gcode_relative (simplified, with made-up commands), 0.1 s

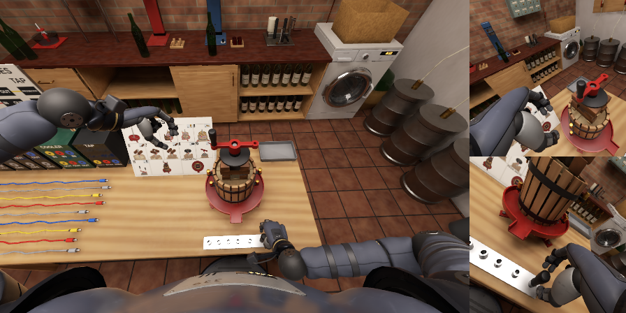R 263 -116 90, 0 8 -100, 100 4 0, 33, tips 15 23 125, 24 71 125, 6 71 125, -10 41 66, -22 39 60. L 457 189 442, -11 -40 -91, -96 27 0, 37, tips 15 -21 124, 23 -72 125, 6 -73 125, -10 -40 66, -22 -39 60. Base. Head 0 55. Camera 122 0 831, 57 0 -82, 0 -100 0

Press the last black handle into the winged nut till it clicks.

T1 G91 G1 X0.0 Y-0.1 Z-2.3 A0.0 B0.0 C0.0 S24.1
T1 M100 (thumb) 0.0 1.3 0.0
T1 M100 (index) 0.0 -1.6 0.0
T1 M100 (middle) 0.0 -1.6 0.0
T2 G91 G1 X0.0 Y0.0 Z0.0 A0.0 B0.0 C0.0 S37.1
